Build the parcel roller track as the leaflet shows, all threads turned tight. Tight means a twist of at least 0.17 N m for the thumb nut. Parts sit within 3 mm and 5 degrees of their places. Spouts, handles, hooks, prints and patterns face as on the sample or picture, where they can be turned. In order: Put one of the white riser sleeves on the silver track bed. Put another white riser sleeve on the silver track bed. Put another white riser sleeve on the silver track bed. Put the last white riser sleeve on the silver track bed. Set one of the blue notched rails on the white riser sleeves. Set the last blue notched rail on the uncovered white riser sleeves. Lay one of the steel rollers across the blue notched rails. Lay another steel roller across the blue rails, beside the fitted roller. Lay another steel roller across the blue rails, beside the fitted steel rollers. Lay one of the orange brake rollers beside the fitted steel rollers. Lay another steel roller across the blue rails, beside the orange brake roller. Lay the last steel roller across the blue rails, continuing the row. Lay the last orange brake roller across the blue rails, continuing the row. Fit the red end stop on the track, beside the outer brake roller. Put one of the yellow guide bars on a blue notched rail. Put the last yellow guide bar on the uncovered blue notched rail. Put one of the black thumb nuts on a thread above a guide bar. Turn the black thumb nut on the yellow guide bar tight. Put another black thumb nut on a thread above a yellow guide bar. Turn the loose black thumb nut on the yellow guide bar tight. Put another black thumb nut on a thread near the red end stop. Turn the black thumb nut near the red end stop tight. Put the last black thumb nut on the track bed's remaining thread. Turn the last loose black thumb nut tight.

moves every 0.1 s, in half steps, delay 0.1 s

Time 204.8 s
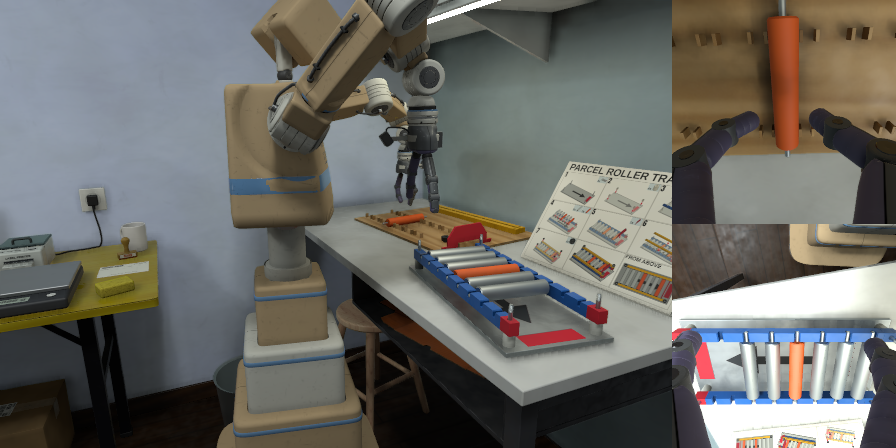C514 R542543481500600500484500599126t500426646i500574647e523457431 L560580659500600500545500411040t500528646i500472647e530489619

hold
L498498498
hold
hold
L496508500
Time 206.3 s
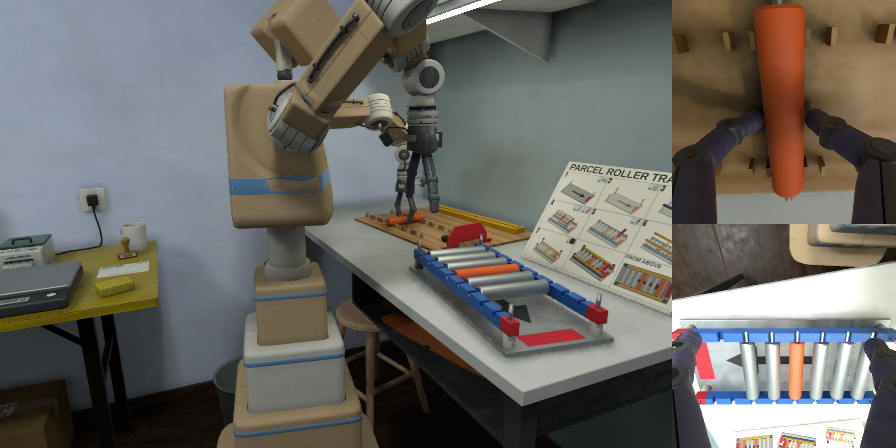C514 R542543481500600500484500599126t500426646i500574647e523457431 L560597659500600500544500410031t500524646i500477647e531500620

Lt500499500i500506500
Lt500496499i500507498
Lt500489496i500517493
Lt500481493i500526488
Lt500480492i500528487
L498494498t500479492i500528487
L496484498
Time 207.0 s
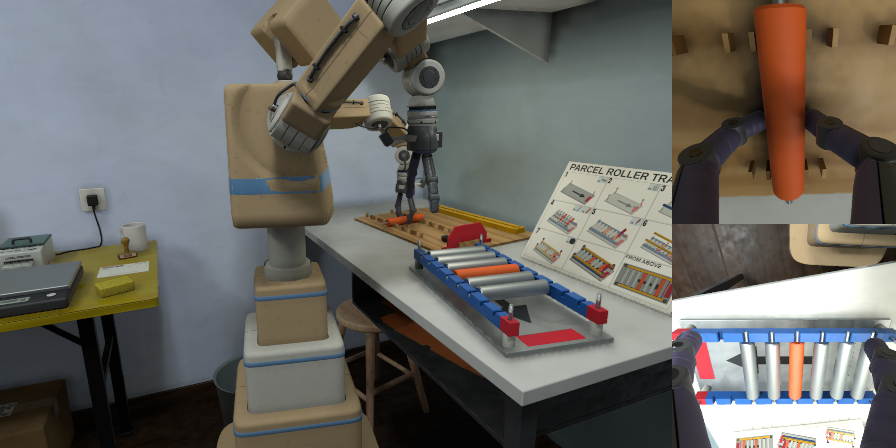C514 R542543481500600500484500599126t500426646i500574647e523457431 L560597659501600500544500410025t500522646i500480646e531501620

L496470500
L498452500
L498436498500498500500
L497420494500486500500
L497416492502470502500e491440491
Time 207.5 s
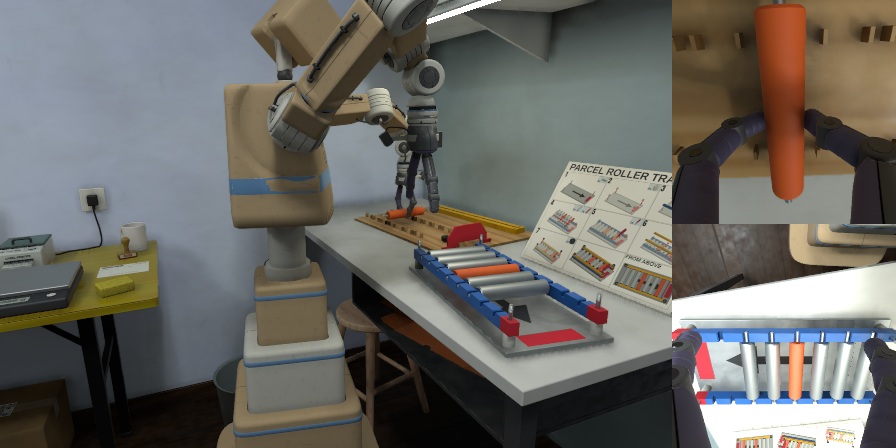C514 R542543481500600500484500599126t500426646i500574647e523457431 L560588659501600500545500411025t500522646i500480646e531495618

L497430488504454504500
L497448486505444506500
L499464486505438506500
L499478486505438506500
L497488486503438506500
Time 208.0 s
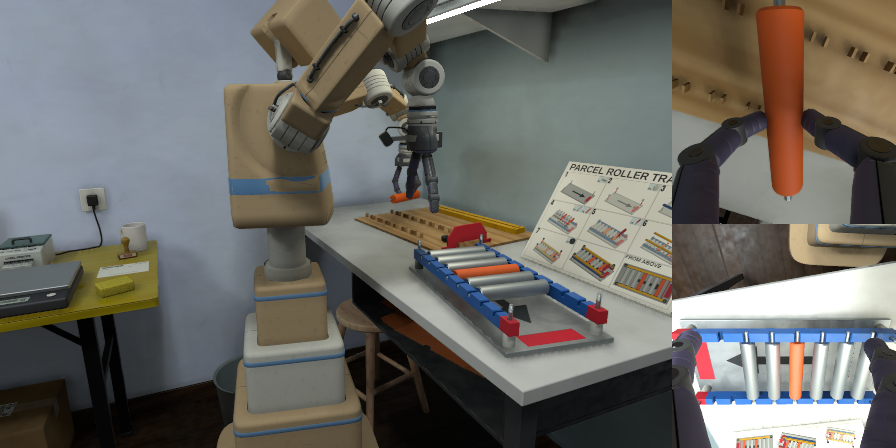C514 R542543480500600500484500599126t500426646i500574647e523457431 L560572656497600503578505437024t500521646i500480646e529482614

L497490488503440506500
L497494488503450506500
L499496490502460504500
L497496494500476502500
L498496498
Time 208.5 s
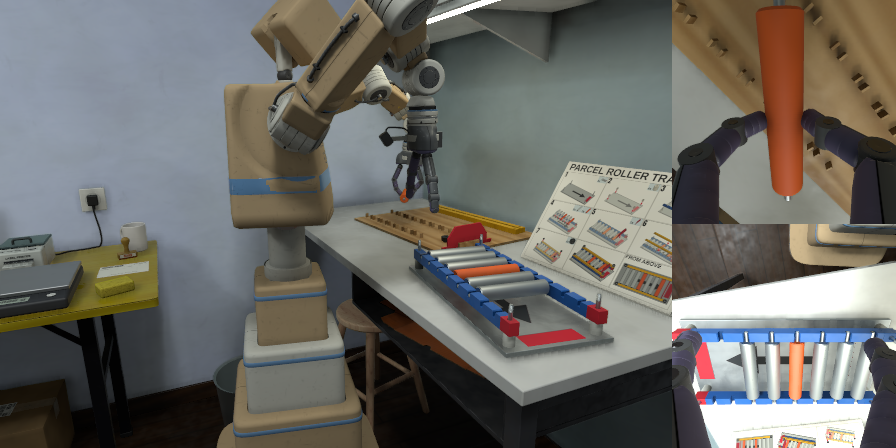C514 R542543481500600500484500599126t500426646i500574647e523457431 L560571653490599503598510482024t500521646i500480646e528480615

hold
hold
hold
B500499496
B500498489
